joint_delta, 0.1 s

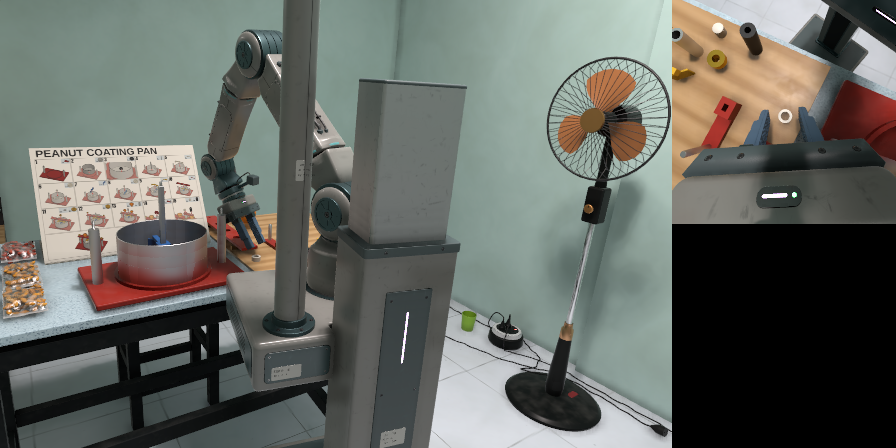R joints -30 37 -7 112 -8 62 164, 408 109 60, -38 -38 -85, -71 71 0, 41. Torso joints 401. Base. Camera -785 360 489, 89 -36 -29, -35 -93 7

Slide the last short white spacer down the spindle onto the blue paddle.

R479514473504517480485500 B500500500
